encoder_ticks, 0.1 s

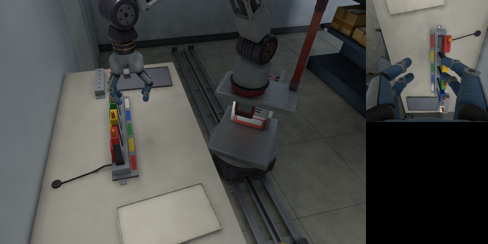R joints 27 26 86 0 68 26, 809 -269 277, 0 0 -100, 59 -80 0, 60, tips 19 -39 147, 18 37 147, -18 38 147, -18 -38 147. Torso joints 389. Base. Camera 1335 142 744, -68 -31 -66, -42 91 0
2360,2343,3028,2052,2821,2343,60,19,-39,147,18,37,147,-18,38,147,-18,-38,147,389,0,0,2048

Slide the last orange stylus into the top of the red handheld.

done
